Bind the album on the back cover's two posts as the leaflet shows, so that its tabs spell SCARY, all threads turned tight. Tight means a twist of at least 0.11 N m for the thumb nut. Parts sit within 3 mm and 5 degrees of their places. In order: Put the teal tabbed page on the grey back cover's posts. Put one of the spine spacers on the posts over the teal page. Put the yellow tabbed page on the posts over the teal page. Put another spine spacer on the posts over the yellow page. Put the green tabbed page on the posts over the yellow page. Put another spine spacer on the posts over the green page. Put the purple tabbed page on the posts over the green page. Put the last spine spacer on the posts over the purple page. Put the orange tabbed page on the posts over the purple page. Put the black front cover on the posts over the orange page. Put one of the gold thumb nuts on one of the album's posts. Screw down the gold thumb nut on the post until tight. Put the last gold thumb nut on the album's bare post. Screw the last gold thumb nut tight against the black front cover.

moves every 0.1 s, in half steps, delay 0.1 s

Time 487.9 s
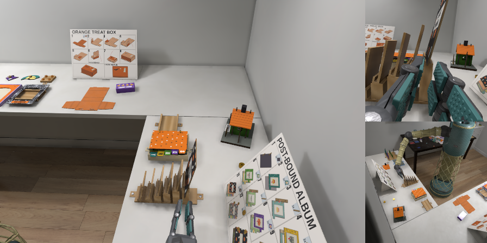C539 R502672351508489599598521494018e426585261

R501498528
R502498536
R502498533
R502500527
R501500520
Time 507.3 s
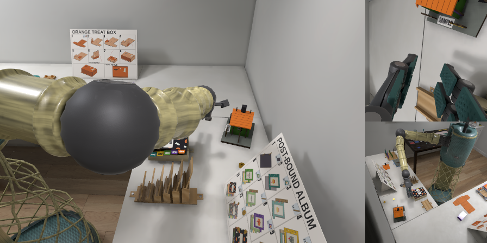C539 R529649440515577562471563428037e480549306

R574528415445522521500
R580538418443518520500
R585548421443516517500
R585554430448514516500
R571564444461510513500
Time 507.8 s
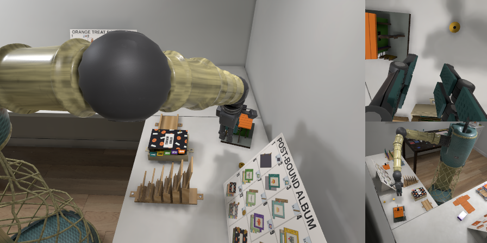C539 R549659417505599516449516416037e486543326

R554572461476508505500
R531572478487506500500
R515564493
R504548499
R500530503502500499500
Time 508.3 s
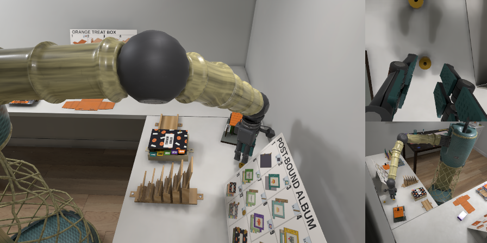C539 R560676410500600500444500417037e490551339

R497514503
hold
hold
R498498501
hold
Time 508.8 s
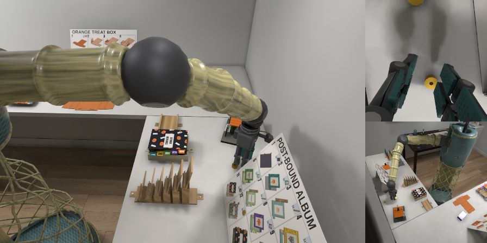C539 R560679410500600501444501417037e490552340

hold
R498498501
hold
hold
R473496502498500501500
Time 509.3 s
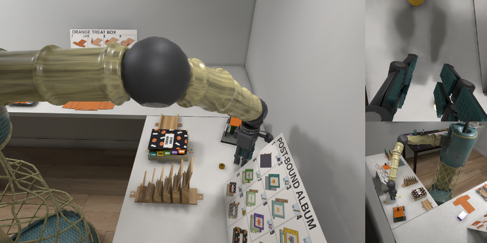C539 R560679410500600501444501417037e490552340

R445492500
R432486498
R434484497
R442492497
R455500499500500500500
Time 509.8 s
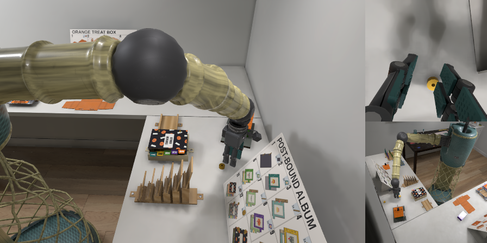C539 R546677410500600501444501417037e488546333

R473510499
R487512500
R494508500
hold
hold
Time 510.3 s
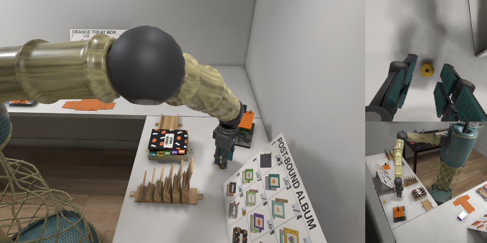C539 R541679410500600501444501417037e488546332

R497518500
R493536501
R496536501
R498526501
R498512501
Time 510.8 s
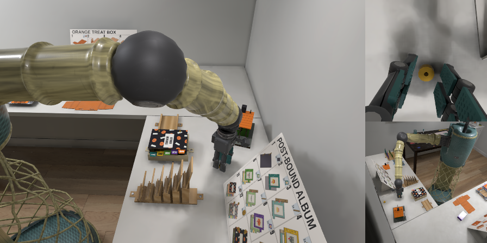C539 R540686410500600500444500417037e489549335

hold
R497498500
R497500500500500500477
hold
hold
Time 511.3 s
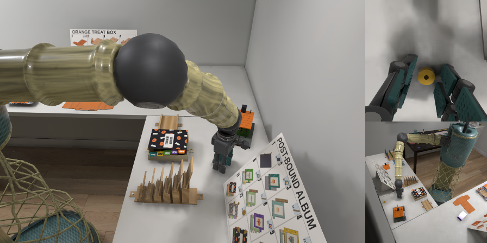C539 R540687410500600501444501417037e489550335

hold
hold
hold
hold
hold
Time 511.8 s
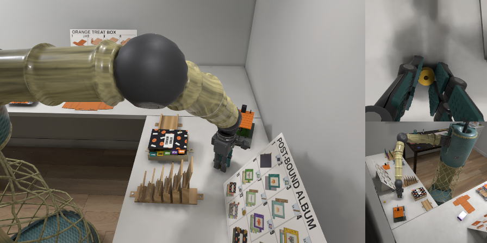C539 R540687410500600501444501417021e489550335

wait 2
R498462501500500500490
R497426503500496500500
R492402512501476502500
R483402520500454503500
R481422527498432504500
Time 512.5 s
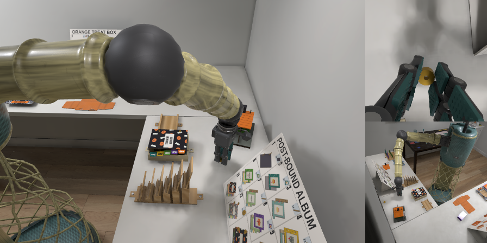C539 R539671411500600501454501411020e486542328

R481446533498416504500
R479466531500408503500
R476472531501408502500
R471474528501408502500
R471476528501410502500
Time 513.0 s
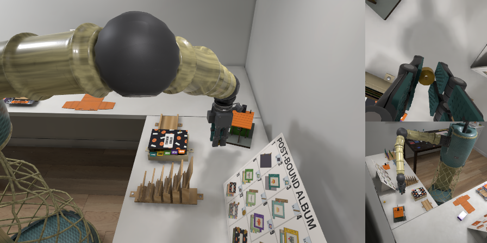C539 R533659419498600499531500405020e486540328

R471482528501410502500
R471484528503408500500
R470486526503408500500
R468486525503408500500
R470486526501408502500
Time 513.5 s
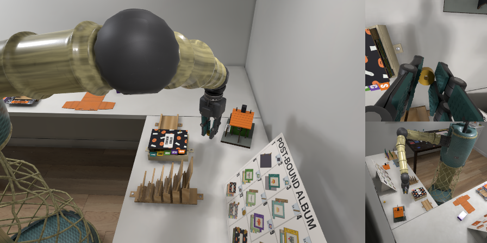C539 R525655426499600499592501461020e486539329

R470486526501410502500
R470486526501410502500
R471486525501410502500
R468486525501408502500
R470488526500408503500
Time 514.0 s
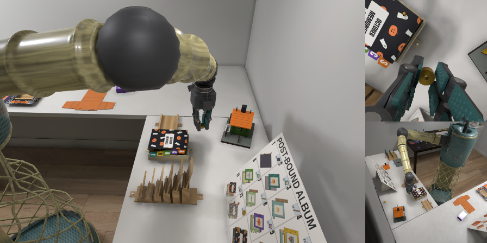C539 R518651432499600499590501543020e486539331

R471490525500408503500
R471492525501410502500
R468496525501410502500e504508510
R468502525501408502500
R467508526503408500500
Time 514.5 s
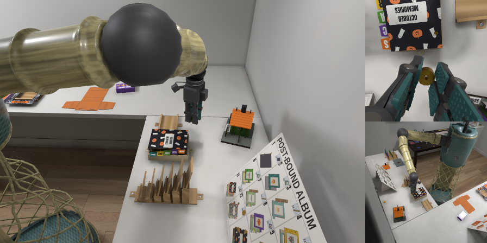C539 R510650439499600498527502596020e487540335

R467514526503410500500
R468528525503416500500
R471538522503424500500
R479550515503442500500
R486556512503462500500
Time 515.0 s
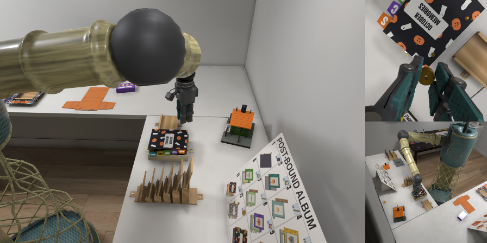C539 R502657445500600500453500588020e489543340

R492546507502480499500
R496530501
R497512500
hold
hold
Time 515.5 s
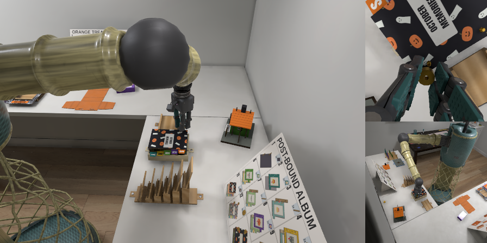C539 R501666446501600501442500581020e490546343

R500500500
hold
hold
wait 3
R497500500
R492500497
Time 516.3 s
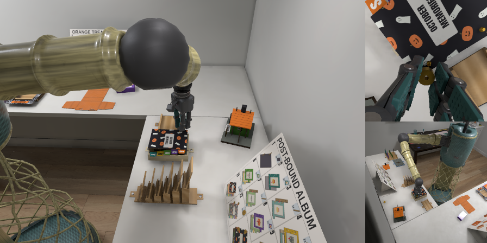C539 R501666446501600501442500581020e490546343

R489500494
R489500494
R490500495
R493504495
R496506498
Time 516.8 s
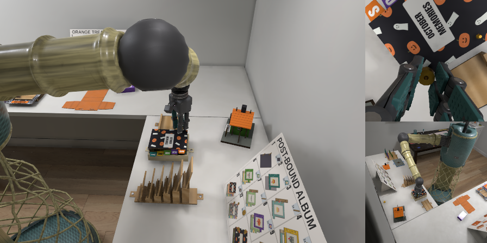C539 R499666445501600501442500581020e490546342

R497510500
R498508501
R500506500
R500504500
R498504501
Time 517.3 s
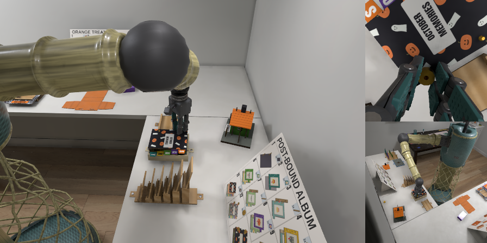C539 R498669445501600501442500581020e490547342

R498504501
R498504501
R500504500
R498498501
hold
hold
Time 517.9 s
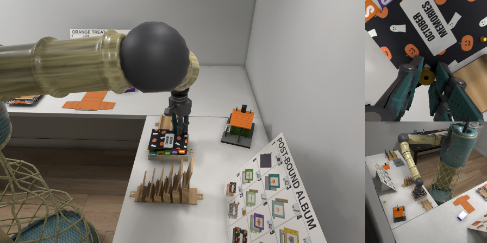C539 R498669445501600501442500581020e490548343

hold
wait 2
R498500501500506500508
R500500500500542500500
R500500500500580500500
R500500500500598500500
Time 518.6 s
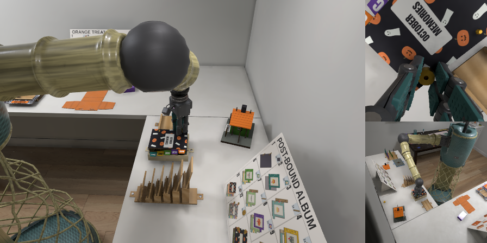C539 R498669445501600501469499595020e490547343

R500500500500600500500
R500500500500602500500
R500500500500602500500
R500500500500602500500e500502500
R500500500500602500500
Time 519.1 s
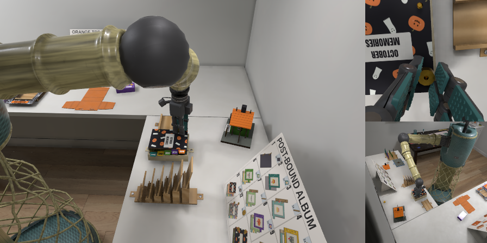C539 R499669445500600501558499581021e490546344

R498500501500602500500
R498500501500602500500
R498500501500602500500
R498500501500602500500
R498500501500602500500
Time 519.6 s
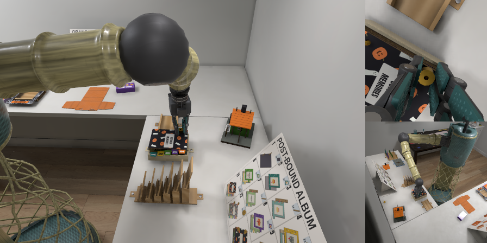C539 R499670445501600501600499500021e490545345

R500500500500602500500e500500500
R500500500500602500500
R500500500500602500500
R500500500500602500500
R498500501500602500500
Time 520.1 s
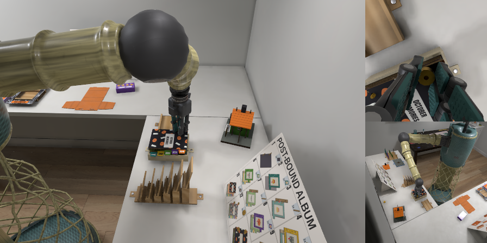C539 R499670445500600501559501419021e490544346

R498500501500602500500
R500500500500602500500e500498503
R500500500500600500500
R500500500500602500500
R500500500500602500500
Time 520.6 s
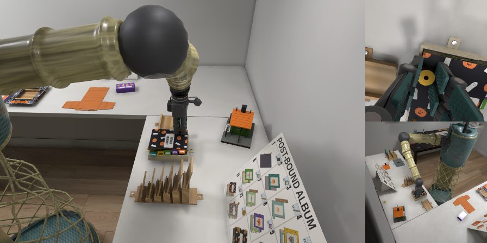C539 R499670445500600501469501405021e489542347

R500500500499602498500e500496506
R500500500499602498500
R500500500500602500500e497478518
R500500500500548500500e495466525
R500500500500466500500
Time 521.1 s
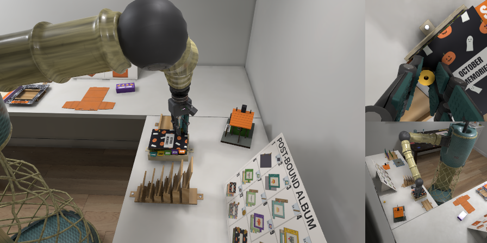C539 R498670445500600501410501456021e489538350

R500500500500414500510
R500500500500398500507
R500500500500394500500
R498498501500396500500
R498498501500396500500
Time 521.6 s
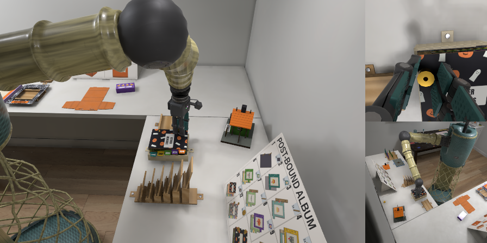C539 R499670445500600501477501403028e489539349

R497498500500396500500
R497500500500396500500
R498500501500396500500
R500500500500396500500
R500498500502396499500
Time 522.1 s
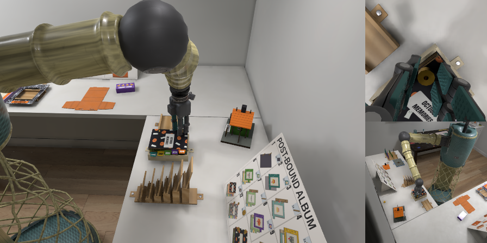C539 R499670445500600500568500426028e489541348

R498498501502396499500
R498498501500396500500e502514493
R498500501500396500500
R500502500500396500500
R498500501500396500500
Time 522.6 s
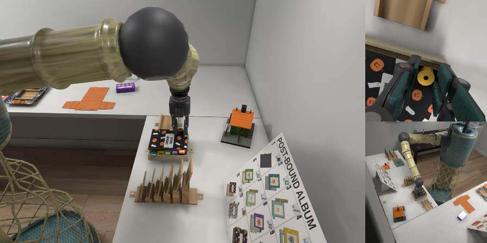C539 R499670445501600501599499514028e490543346

R498498501500396500500
R498498501500396500500
R500498500500396500500
R500500500500396500500
R499500498500396500500
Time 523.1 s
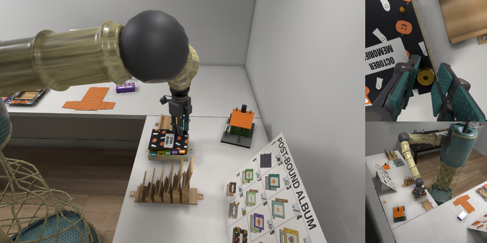C539 R499670445500600501545499589028e490544345

R497500500500396500500e500510494
R498498501500396500500
R500498500500396500500
R500498500500396500500
R498500501500396500500
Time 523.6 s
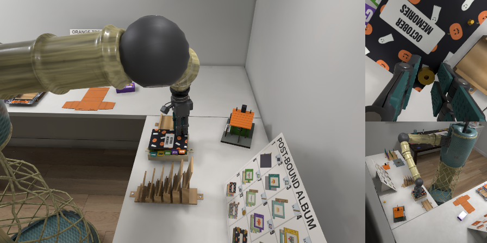C539 R499670445500600501452499588028e490546344

R498500501500404500500
R498500501500440500500
R497500500500478500500
hold
hold
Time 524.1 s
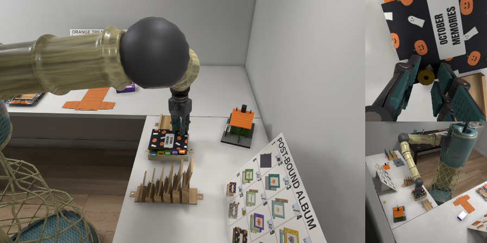C539 R499670445500600501418499557028e490546344

R500498500499542498491
R498498501499586498500e500498500
R498500501500604500500
R498500501500604500500
R500500500500604500500
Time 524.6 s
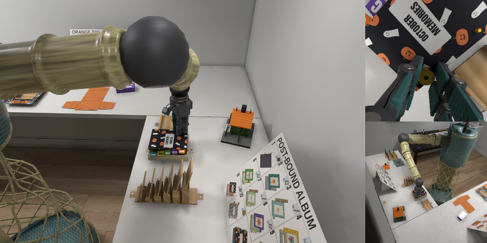C539 R499670445500600501473500596021e490546345

R498500501500604500497
R498500501500604500500
R498500501500604500500e500498500
R498500501500604500500
R500500503500604500500
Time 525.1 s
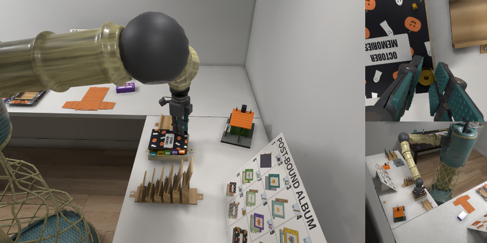C539 R499670445500600501564499577021e490544345

R500500503500604500500
R500500503500606500500
R500500503500604500500e500498500
R500500503500604500500
R501500502500604500500
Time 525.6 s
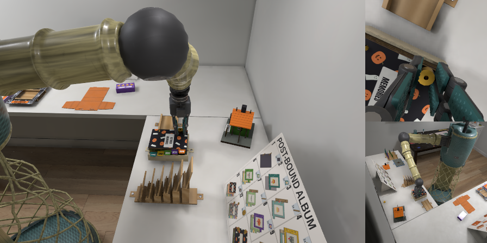C539 R498670445500600501600500491021e490543346

R501500502500604500500
R500500503499604498500
R498500501499606498500
R498498501500604500500
R498498501502604499500e499496498
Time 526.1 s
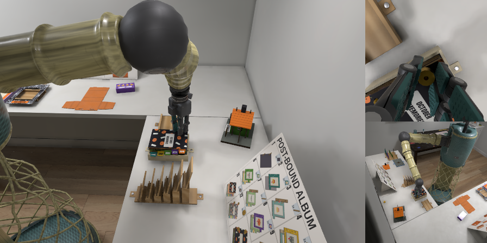C539 R499670445500600500550500413021e489541348

R498498501502606499500
R498498501500606500500
R498500501498606501500
R498500501500604500500
R498500501500604500500e490444546
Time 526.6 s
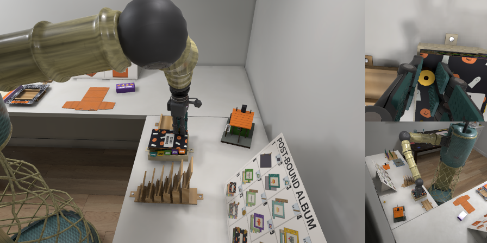C539 R498670445500600501456501410021e489539350

R500498500500604500500e485430566
R501498502499606498500
R500498503499566498500
R500498500500484500500
R500498500501422502510
